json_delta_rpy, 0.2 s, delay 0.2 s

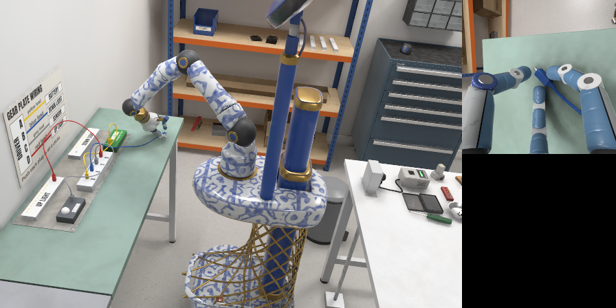R 433 -291 874, -39 -56 -73, 41 61 -68, 24, tips 0 -20 146, 17 10 147, -17 10 147. Base. Camera 44 1389 1895, 3 -84 -55, -99 -9 9

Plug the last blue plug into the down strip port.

{"arm": {"position": {"x": -0.5, "y": -0.3, "z": -2.8}, "grip": 0.11, "thumb": {"thumb_x": 0.0, "thumb_y": 3.7, "thumb_z": -0.3}, "index": {"index_x": -5.0, "index_y": -1.7, "index_z": 0.3}, "middle": {"middle_x": 5.1, "middle_y": -3.0, "middle_z": -0.3}}}
